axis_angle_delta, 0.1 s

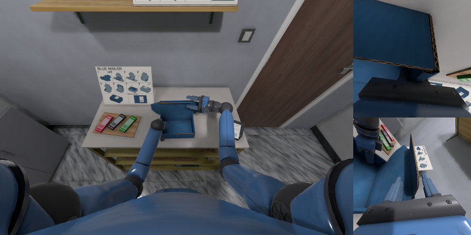R 640 -75 1032, 41 89 -19, 38 2 92, 50. L 593 113 827, 53 3 -84, -4 100 0, 13. Base. Head 0 55. Camera 103 0 1628, 57 0 -82, 0 -100 0

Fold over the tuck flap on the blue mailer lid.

right position: 0.0 0.0 0.0
left position: 0.1 0.1 -0.2; rotation: 0.29 -0.40 0.87 0.4; gripper: 0.8
base: 1.5 0.0 0.0
head: 0.1 0.0
